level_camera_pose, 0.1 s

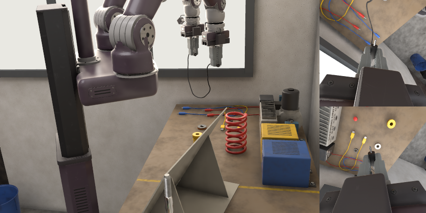R 196 351 1398, 0 100 0, -93 0 -38, 13. L 127 352 1619, -1 100 0, -93 -1 -38, 12. Base. Camera 1450, -2 35 94, 100 7 0
R549588600500600500407500462013 L532588655499600500407499462012 B500500500

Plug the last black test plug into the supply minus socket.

R549586597500600500412500452000 L532587653499600500412499452000
